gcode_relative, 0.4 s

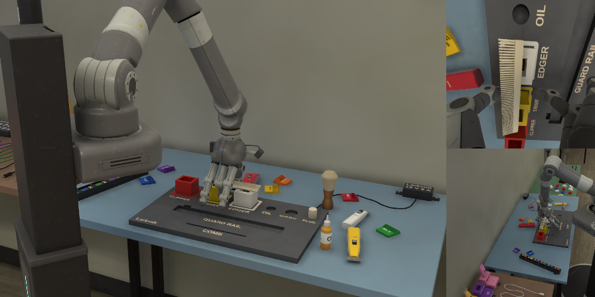R 460 147 48, 0 0 -100, -80 -60 0, 40, tips 0 -33 158, 30 124 157, 0 30 160, -30 124 157. Base. Camera -284 -1195 732, 45 83 -33, 88 -47 0

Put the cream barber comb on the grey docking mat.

G91 G1 X-3.9 Y-2.6 Z15.0 A0.0 B0.0 C0.0 S39.3
